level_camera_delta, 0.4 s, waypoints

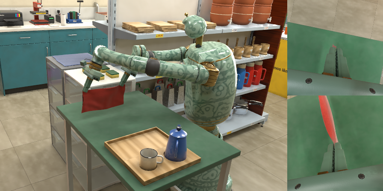R -93 564 1530, -43 87 -25, -49 1 87, 2. L -277 563 1408, -36 90 -25, -56 1 83, 2. Base. Camera 1544, 2 38 92, 100 -6 0

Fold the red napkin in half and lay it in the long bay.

R500500499500500500498 L500500499500500500498 B470546577
